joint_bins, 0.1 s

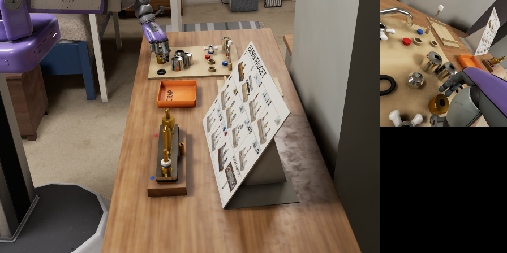R joints -45 75 46 -38 -81 102, 494 287 35, 0 0 -100, 65 -76 0, 46, tips 15 17 122, 24 78 123, 6 78 123, -8 32 78, -18 32 70. Torso joints 708. Camera 832 -1480 824, -11 84 -53, 99 11 -4

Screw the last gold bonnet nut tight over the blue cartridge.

128 128 128 128 128 128 123 128 128 128 128 127 128 128 128 128 128 128 128 128 128 128 128
